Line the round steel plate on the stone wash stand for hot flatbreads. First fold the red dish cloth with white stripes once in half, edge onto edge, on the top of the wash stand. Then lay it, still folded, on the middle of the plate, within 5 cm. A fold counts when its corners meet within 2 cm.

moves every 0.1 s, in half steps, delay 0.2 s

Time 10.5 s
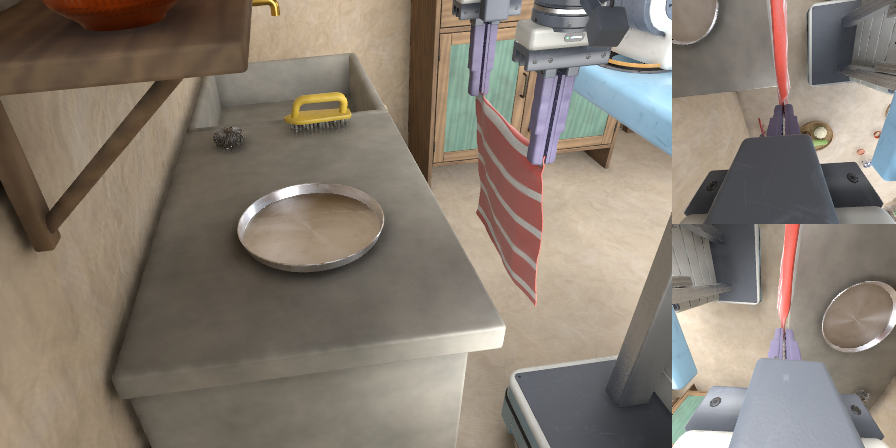C534 R542570432500600500400500491002e597460449 L547570378500600501599499510003e603461364

hold
hold
hold
hold
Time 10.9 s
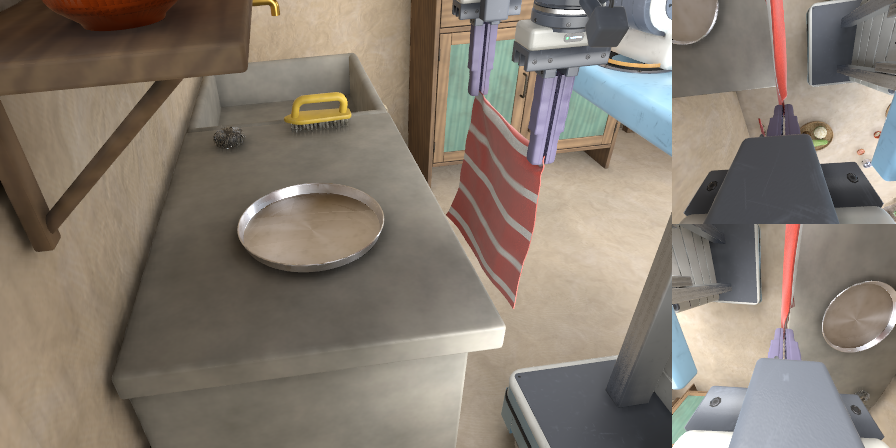C534 R542570432500600500400500491002e597460449 L547570378500600501599500510003e603461364

hold
hold
hold
hold
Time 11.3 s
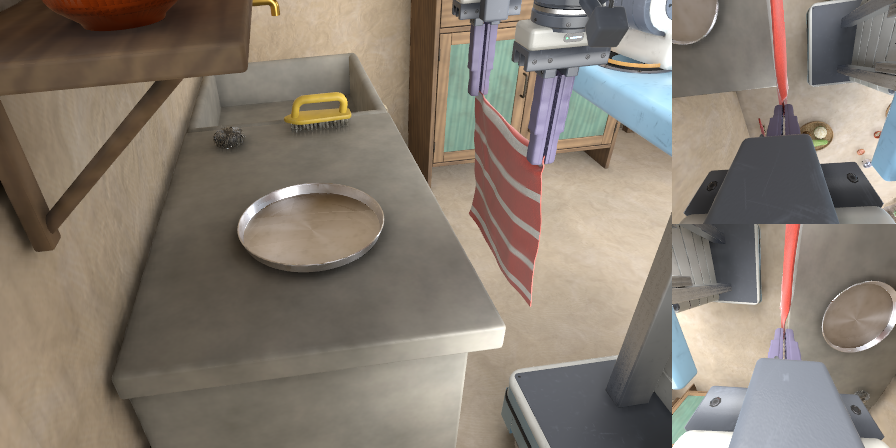C534 R542570432500600500400500491002e597460449 L547570378500600501599500510003e603461364

hold
hold
hold
hold
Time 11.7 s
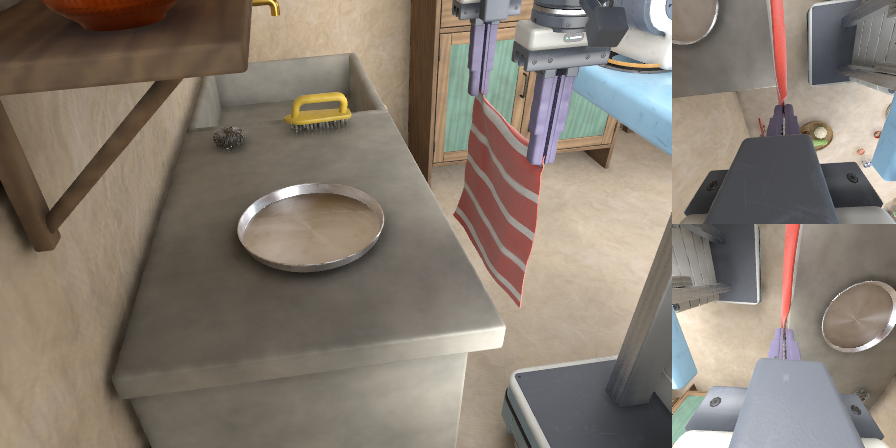C534 R542570432500600500400500491002e597460449 L547570378500600501599500510003e603461364

hold
hold
hold
hold
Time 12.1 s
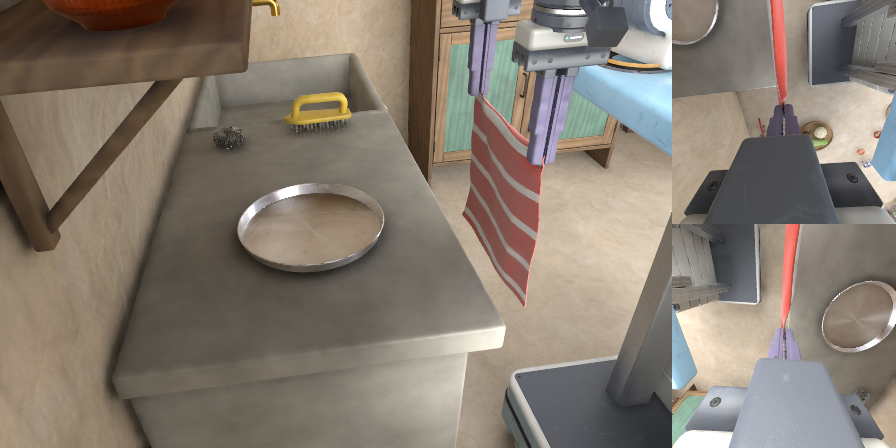C534 R542570432500600500400500491002e597460449 L547570378500600501599500510003e603461364

hold
hold
hold
hold
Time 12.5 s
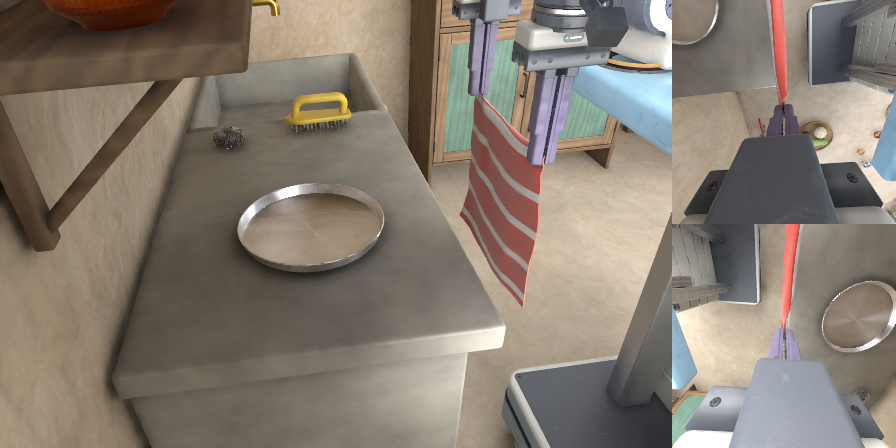C534 R542570432500600500400500491002e597460449 L547570378500600501599500510003e603461364

hold
hold
hold
hold
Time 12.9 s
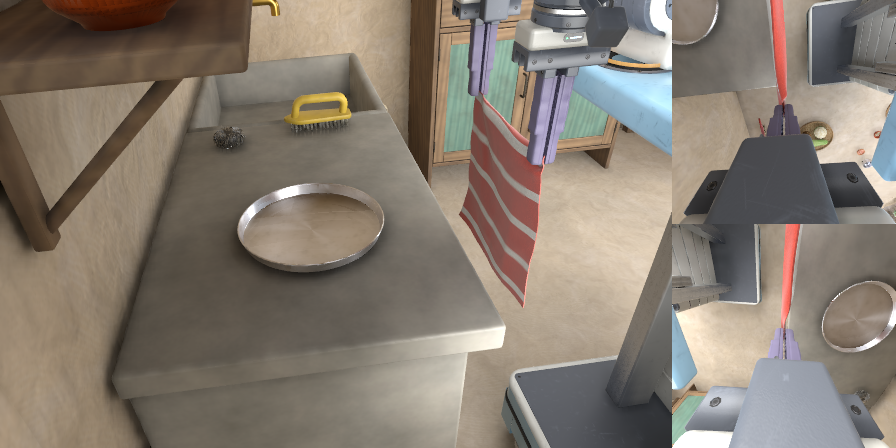C534 R542570432500600500400500491002e597460449 L547570378500600501599500510003e603461364

hold
hold
R490506500 L490506500
R480512497 L480514499498502500500
R466522496 L466522496
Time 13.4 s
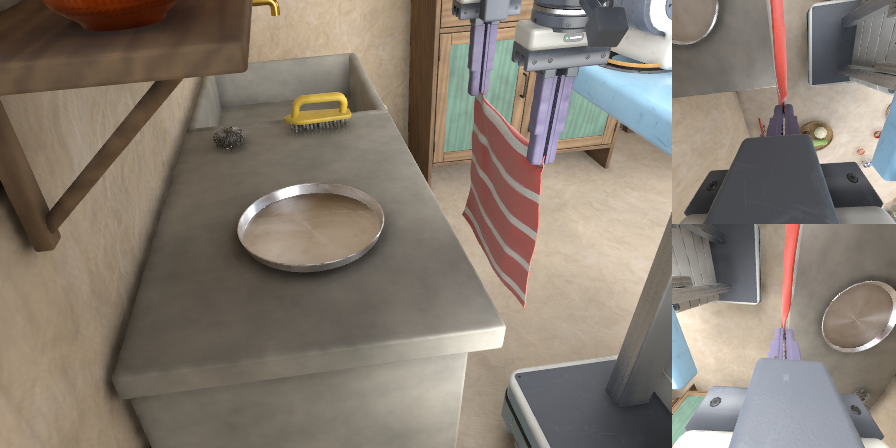C534 R542570432500600500400500491002e597460449 L547570378500600501599500510003e603461364

R456530494 L456528496
R448534496500498502500 L450532496500500502500
R446536495 L444534495
R444536495 L444536495
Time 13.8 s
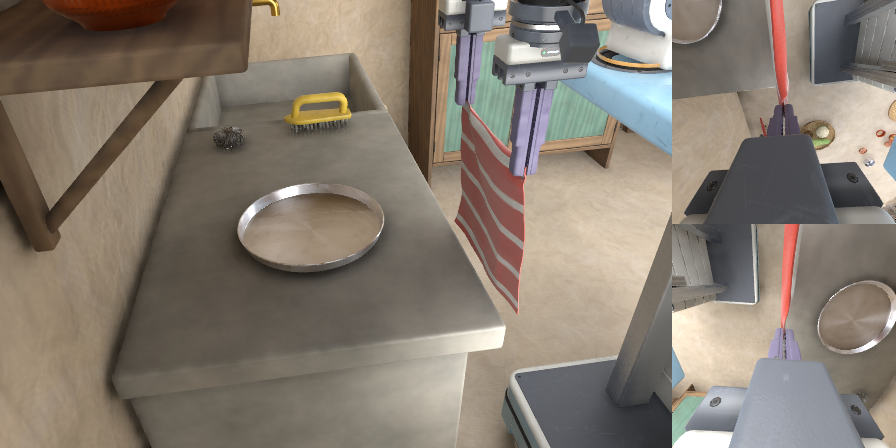C534 R535574431501600500400501491002e588462446 L540574378501600500600499509003e595463366

R444538493 L444538493
R444544493 L444544493
R444548493 L444548493
R444556495 L444556495
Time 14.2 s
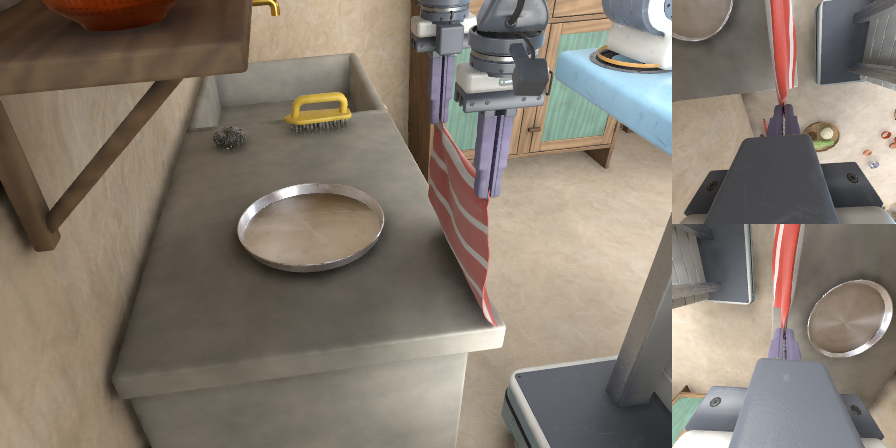C534 R526581430500600500401500490002e577466444 L531581377500600500600500509003e584468367

R444560495 L444562495
R444568495 L444568495
R446570493 L446570495
R454564496 L454564496
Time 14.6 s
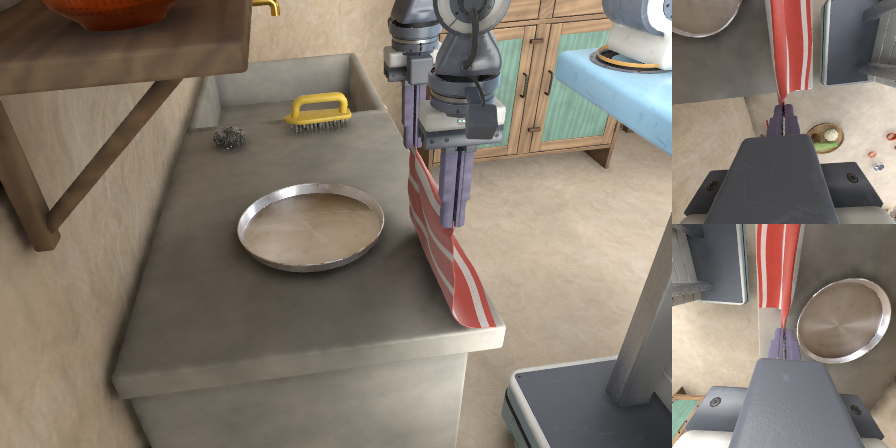C534 R516591429500600500401500490002e564473441 L521591376500600500600500509003e572475368

R464550496 L464552496
R480530499 L480530497
R490514500 L490514498
hold
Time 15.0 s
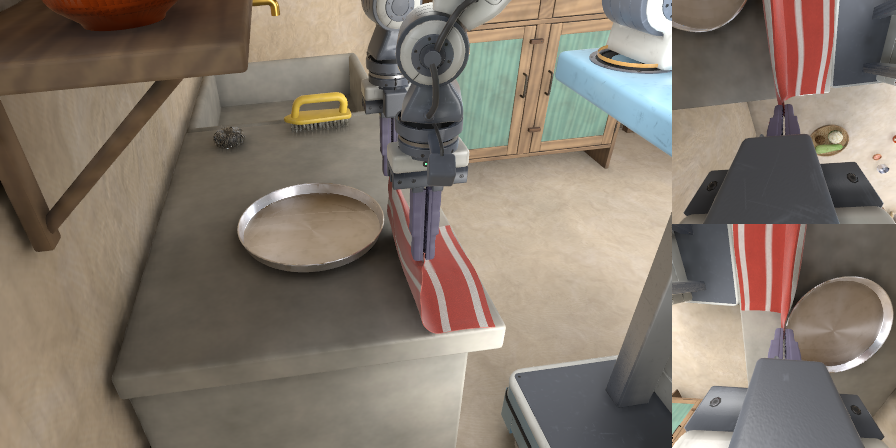C534 R510600429500600500401500490002e555480439 L515600375500600500600500509003e563482368

R500500500 L500500500
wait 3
R514514499 L512514499
R528528497 L526528497
R546548494 L544548496
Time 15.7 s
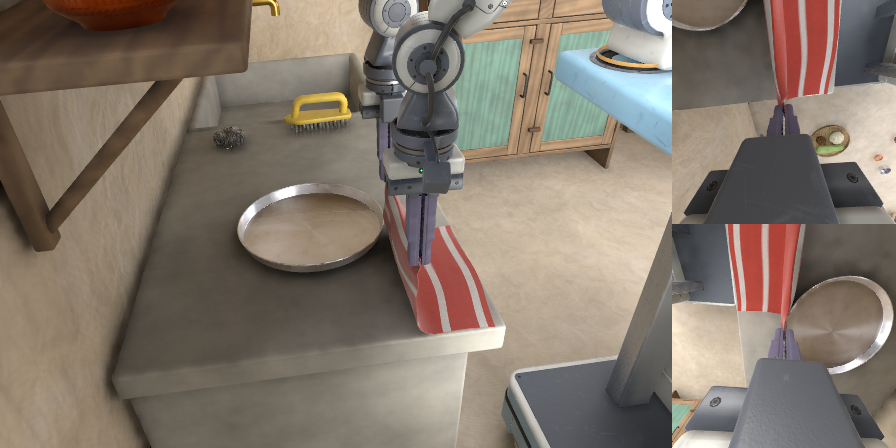C534 R509601429500600500401500490002e555480439 L514601375500600500600500509003e563482368

R554558495 L552558494
R560562495500502500500 L556562495
R558560497 L554560497
R552554498 L550554498
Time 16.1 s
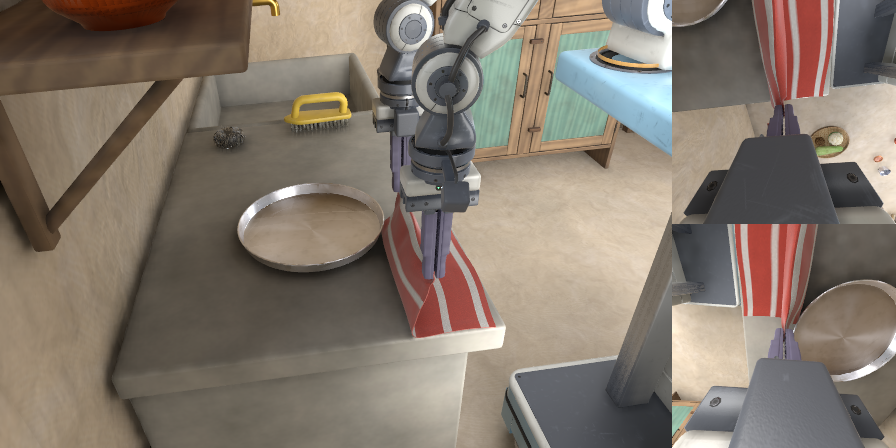C534 R517609428500600500401500490002e553482437 L521609375500600500600500509003e561484369

R546548500 L546546500
R542542502 L542542502
R540538504 L540538504
R536534504 L536536504
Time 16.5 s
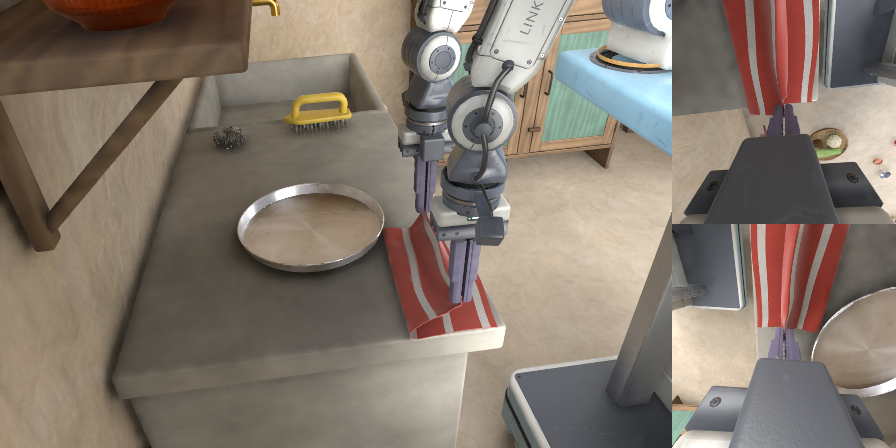C534 R525618428500600500400500491002e550486435 L530618374500600500600500509003e558487370

R530532503 L532532502
R524524503 L524524501
R516516501 L516516501
R510508500
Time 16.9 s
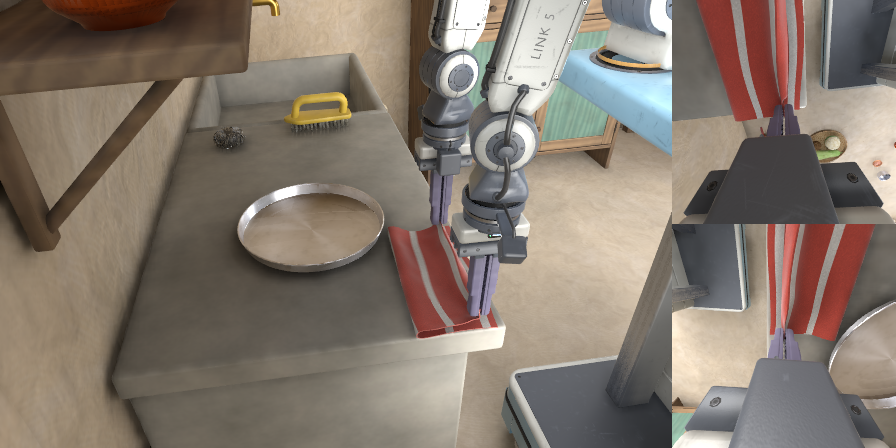C534 R531624428500600500400500491002e547489433 L536624375500600500600500509003e556490371

L504502500
hold
hold
hold
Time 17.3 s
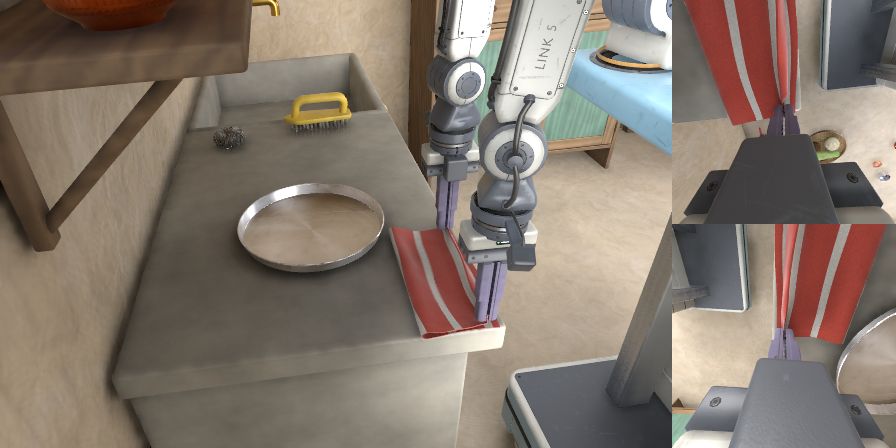C534 R533626428500600500400500491002e547490433 L537626375500600500600500509003e555491372

R500500500500500500510 L500500500500500498510
R500500500500500500509 L500500500500500498509
hold
hold
R500498500500500500517 L500498500500500500517
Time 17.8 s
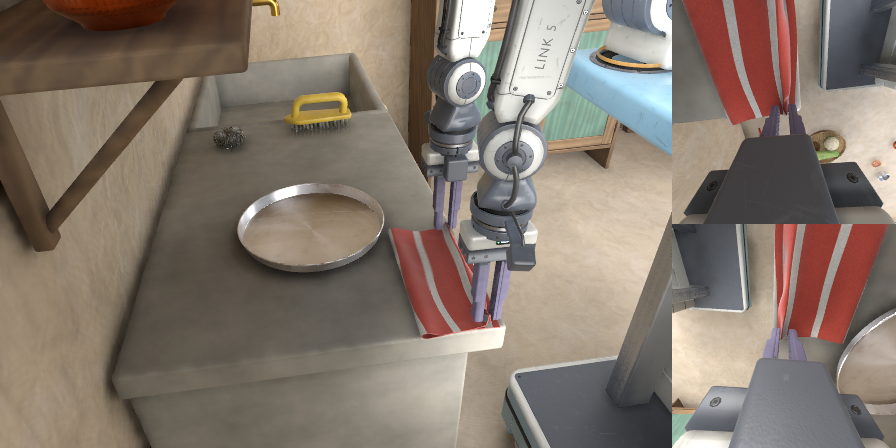C534 R533626428500600500400500491011e547490433 L537626375501600500600499509012e555491372

hold
R500492502 L502492500
R504478506 L506478496
R507460512500502500500 L510462492500500502503
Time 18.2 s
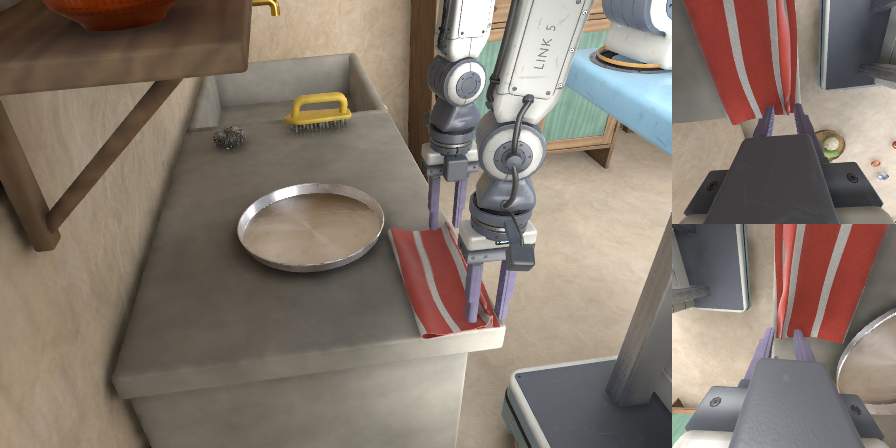C534 R533625428500600500400500491028e547490433 L537625375501600500600499509029e555491372

R507454512500512500500 L509454486
R504460508500526500503 L507458484500500500507
R494470500500546500500 L503466484
R488478491500562498500 L501474484500500498508
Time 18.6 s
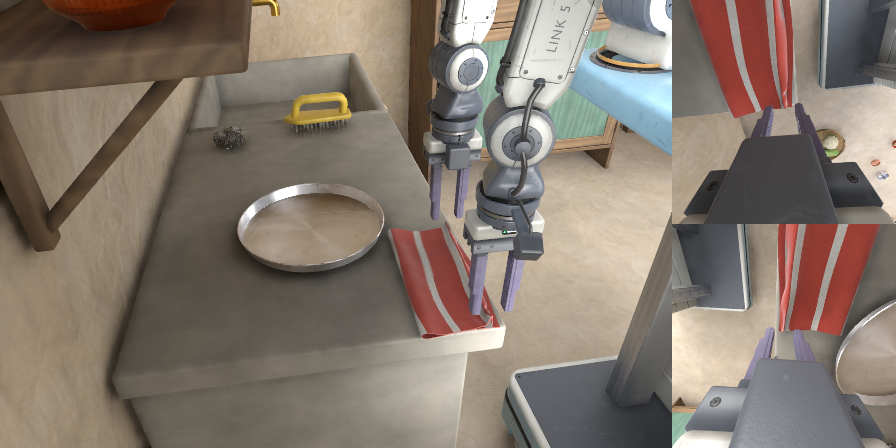C534 R534619430500600500400500494029e552484435 L539619373500600500600500509038e560485370

R481482485500572498500 L499480484
R475486483500574500504 L495484482500500500507
R473490483500576500500 L495486482
R473492485500576500500 L497488482498500500504
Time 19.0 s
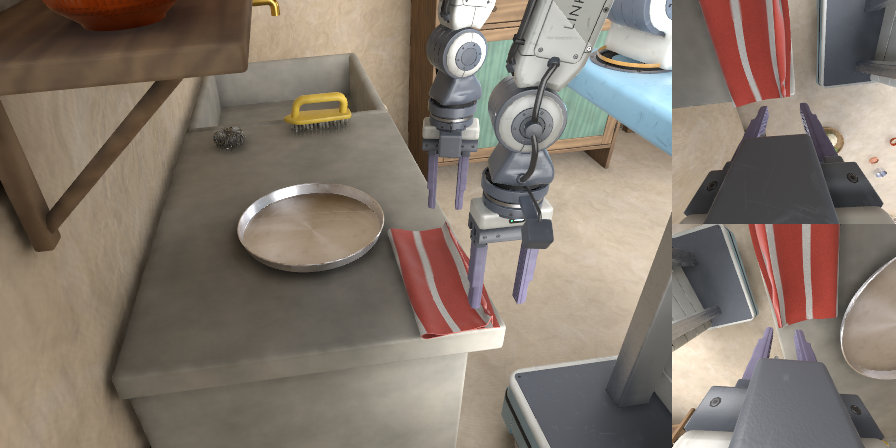C534 R532616429500600500404500530035e554482435 L539615371500600500600499509053e563482367

R477496489500576500500 L499488482
R478500493500576500500 L499490482500500500503
R482508495500574500500 L501490482
R482514497500576500500 L503490482500500500500
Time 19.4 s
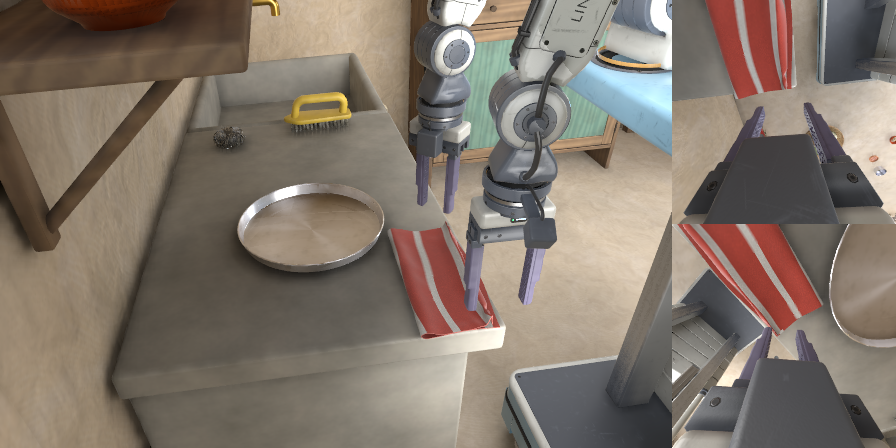C534 R527614426500600500427500568035e553483435 L538613368500600500600500509061e564480365

R486522499500576500500 L503490482
R488526499500574500500 L501492482500500500504
R490526500500562500500 L501494484
R492522500500548500500 L501496488
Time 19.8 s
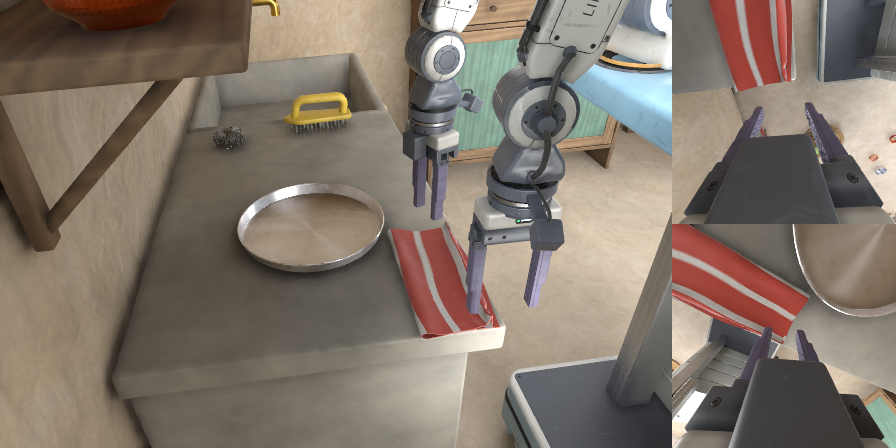C534 R524617426500600500463500593035e550486434 L538611365500600500600500509064e565479363

R494514500500530500500
hold
hold
hold
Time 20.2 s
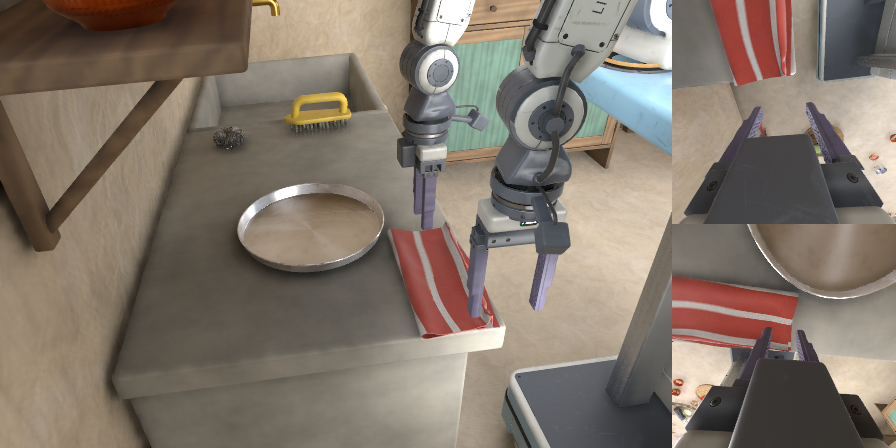C534 R523621426500600500490500599035e548488434 L538611363500600500600500509065e566479362

hold
R502506500
R502520500
R502534500
R502540500500500502500
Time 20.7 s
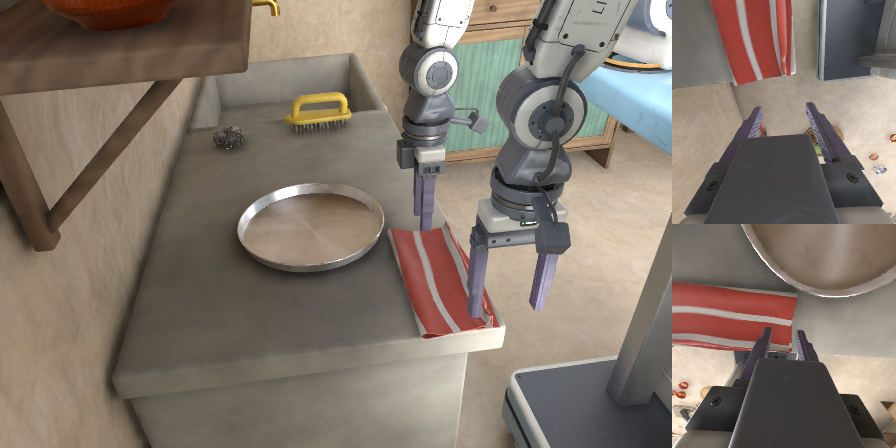C534 R523622426500600500490500600035e547489433 L538611363500600500600500509065e566479362

R500536500
R500524500
R500514498
hold
